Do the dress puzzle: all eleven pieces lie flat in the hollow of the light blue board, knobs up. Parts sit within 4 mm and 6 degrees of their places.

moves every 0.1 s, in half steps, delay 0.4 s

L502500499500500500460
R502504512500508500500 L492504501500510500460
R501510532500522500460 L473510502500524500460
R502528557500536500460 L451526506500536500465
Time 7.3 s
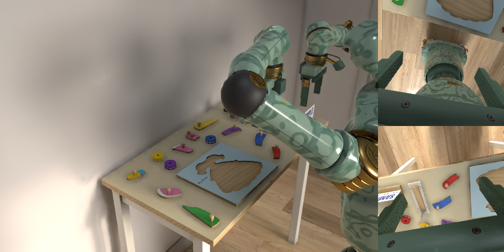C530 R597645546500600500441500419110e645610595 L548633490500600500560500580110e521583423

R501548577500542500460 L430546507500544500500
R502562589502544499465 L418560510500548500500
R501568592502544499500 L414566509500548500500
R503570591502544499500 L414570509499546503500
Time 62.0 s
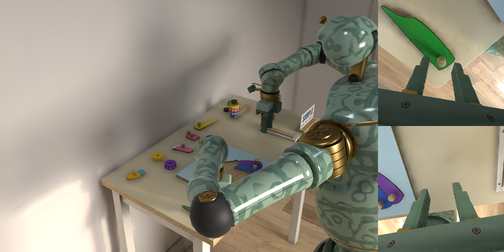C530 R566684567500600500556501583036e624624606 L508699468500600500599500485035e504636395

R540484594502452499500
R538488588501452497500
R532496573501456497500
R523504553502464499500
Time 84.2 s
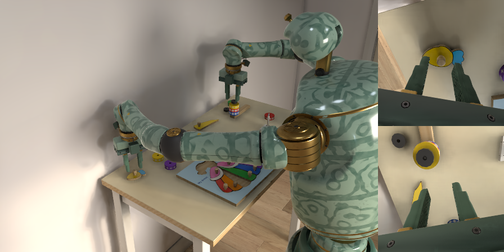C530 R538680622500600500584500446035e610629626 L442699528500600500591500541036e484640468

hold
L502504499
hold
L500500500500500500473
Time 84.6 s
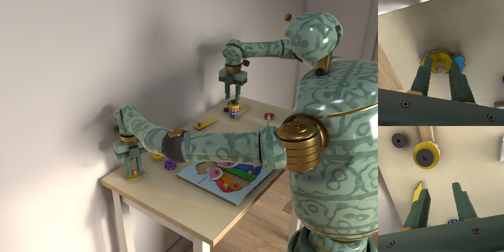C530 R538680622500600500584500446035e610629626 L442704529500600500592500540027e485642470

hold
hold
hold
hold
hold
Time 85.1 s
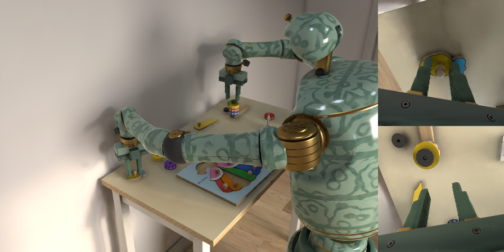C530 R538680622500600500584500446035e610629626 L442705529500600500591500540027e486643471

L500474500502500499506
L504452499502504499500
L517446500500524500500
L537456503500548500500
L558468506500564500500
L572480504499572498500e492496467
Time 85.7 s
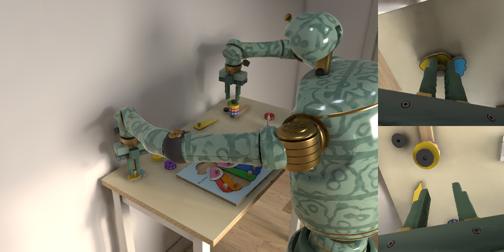C530 R538680622500600500584500446035e610629626 L442704529500600501592500540012e485642470

L581486505499576498500e494498472
L584488507499578498500
L586492508499576498500
L588494507499576498500
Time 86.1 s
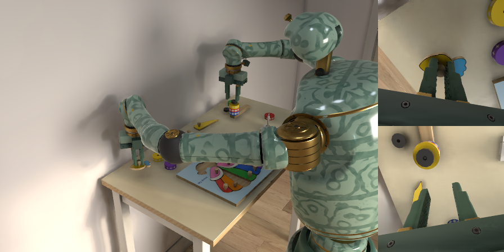C530 R538680622500600500584500446035e610629626 L449695529500600501599500512012e483639464

L588494507500576500500
L588496507500578500500
L588498507499576498500
L586500508499576498500
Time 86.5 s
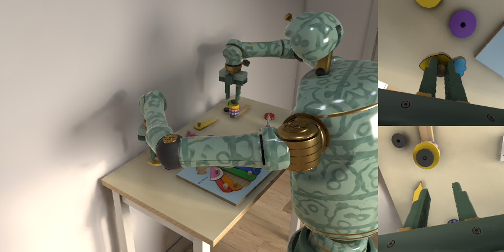C530 R538680622500600500584500446035e610629626 L466692530500600501591500459013e482640459

L583502509500576500500
L578506507500574500500
L563518504500566500500
L546528504499556498500
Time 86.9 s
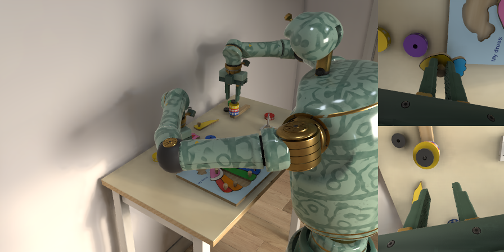C530 R538680622500600500584500446035e610629626 L484692532500600501556501417013e482642459

L524538501499534498500
L508540499
L501528497
Le504516499
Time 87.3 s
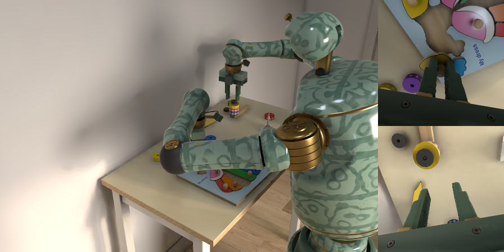C530 R538680622500600500584500446035e610629626 L499693533499600501507501400013e484646462

hold
hold
L503498501
L504502500
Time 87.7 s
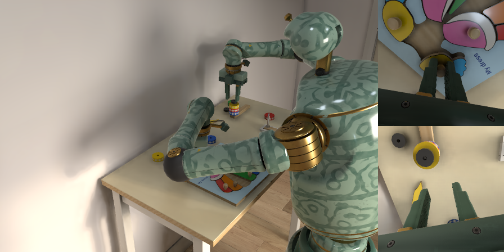C530 R538680622500600500584500446035e610629626 L502701533500600501492501400013e486652462

hold
hold
L500500500
hold
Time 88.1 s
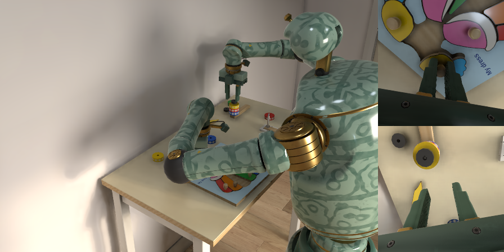C530 R538680622500600500584500446035e610629626 L503701533500600501492501400013e486653463

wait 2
L502498499
hold
L502506499
L502512499
L501512497
L499506498
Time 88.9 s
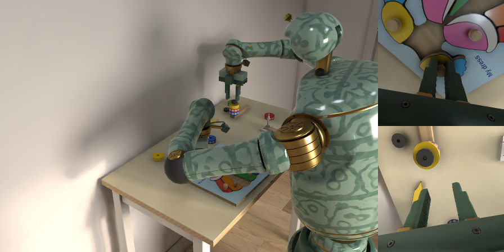C530 R538680622500600500584500446035e610629626 L503702534500600501492501400013e486654463

L500502500
hold
L502500499
hold
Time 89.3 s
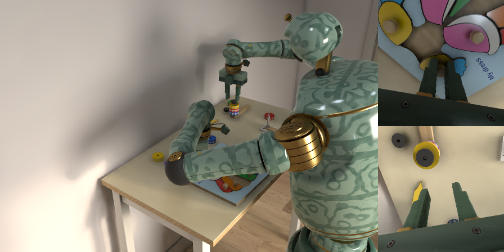C530 R538680622500600500584500446035e610629626 L503704533500600501492501400013e487655463

hold
hold
L500498500500498500512
hold
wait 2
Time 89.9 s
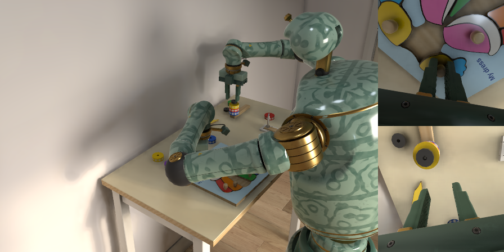C530 R538680622500600500584500446035e610629626 L503704533500600501492501400013e487655462

L502486499
L502462499
L492446479500500500540
L477444447500500500540
L466450417500500500540
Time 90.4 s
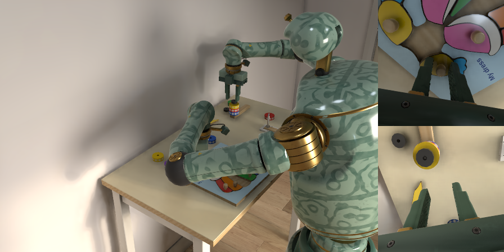C530 R538680622500600500584500446035e610629626 L503704534500600501493501400025e487655462

L460456402500500500540
R493496494 L459464398500500500540
R477494485 L458466396497500499513
R453496473 L457470394e509482394
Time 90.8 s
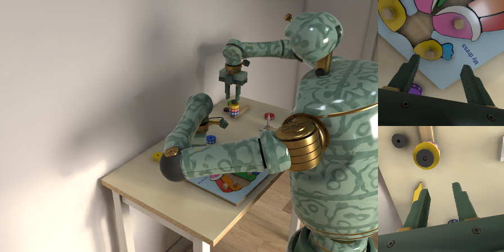C530 R538680622500600500584500446035e610629626 L500694527500600501493501400065e484649458

R433506459 L457472392
R421516451 L457474392
R416522449 L457474392
R414528449 L460478395
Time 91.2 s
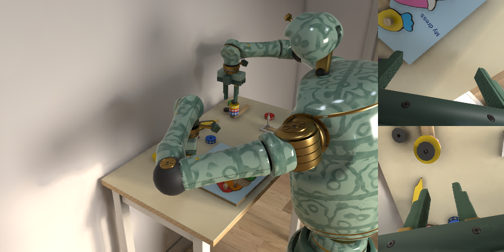C530 R536679621500600500584500446035e608629625 L493687508500600501493501400110e481642437

R414532449 L461484399
R417532450 L465492415
R417534450 L473500435498500501500
R422536453 L485504461
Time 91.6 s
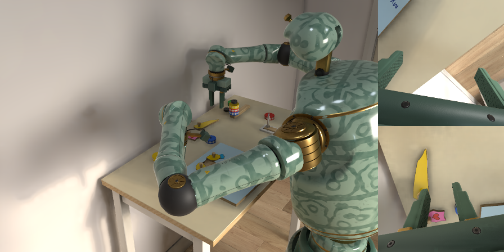C530 R521682612500600500584500446035e592631621 L483681487500600501493501400110e487638415

R428538457 L494502483
R445538468 L500500496
R464536479
R483526489
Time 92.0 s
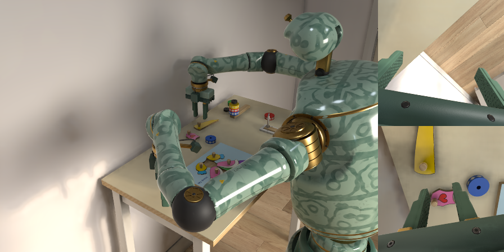C530 R503689601501600499584499446035e574634611 L476680469500600501493501400110e495635400

R494514496
hold
hold
hold
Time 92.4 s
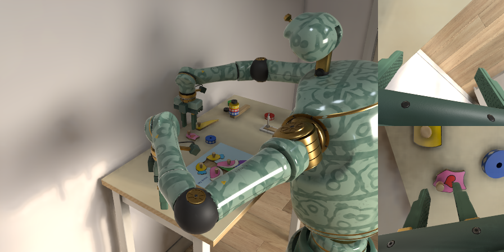C530 R491698594501600499584499446035e563638599 L476680467500600500493500400110e496635398

hold
hold
R501498502
hold
R503498501
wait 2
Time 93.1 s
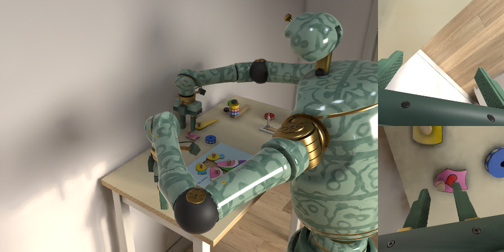C530 R490699594500600499584500446035e562640598 L476680467500600500493500400110e496635398

R499512498
R501524497498500501492
R501530497
R502526499 L500498500
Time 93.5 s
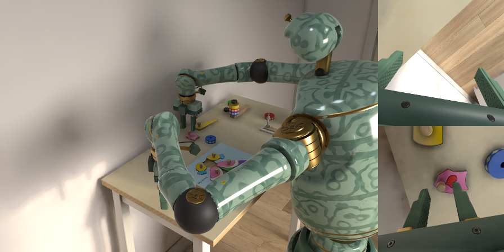C530 R490699594500600499584500446035e562639599 L476680467500600500493500400110e496635398

R501514497
R502504499
hold
R500500500500500500473
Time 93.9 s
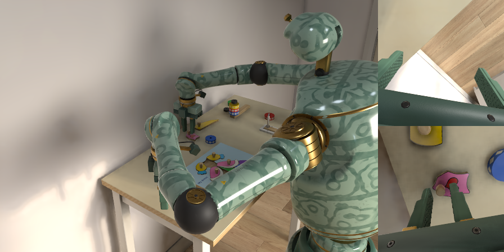C530 R490702594500600499584499446027e562642598 L476680467500600500493500400110e496635398

hold
hold
hold
hold
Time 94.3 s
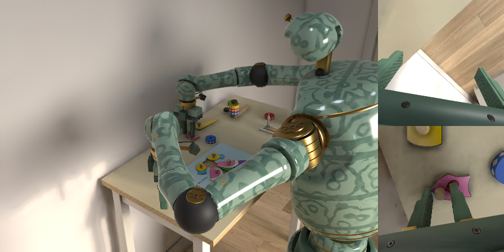C530 R490705594500600499584499446027e562643598 L475680467500600500493500400110e496635398

hold
R503474501500500500506
R502450499500496500500
R505446490500472500500
R510462475500444500500
R515476462500428500500
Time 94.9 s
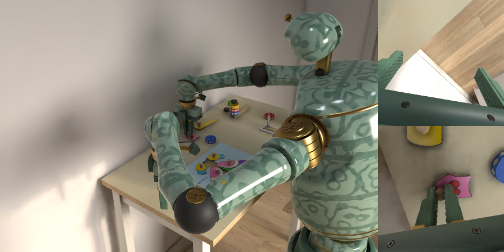C530 R490705594500600498584499446012e562643597 L475680467500600500493500400110e496635398

R519482454500422500500
R521486449499420498500
R522490446499420498500
R522492445500422500500
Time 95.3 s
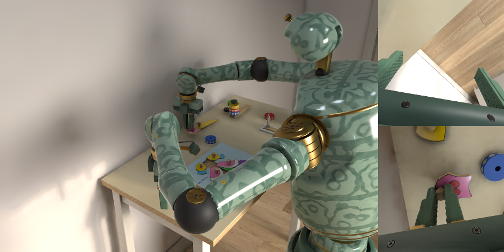C530 R491696591500600499593500464013e563638600 L475680467500600500493500400110e496635398

R524492444500422500500
R525492443499420498500
R523492442499420498500
R523494442500420500500
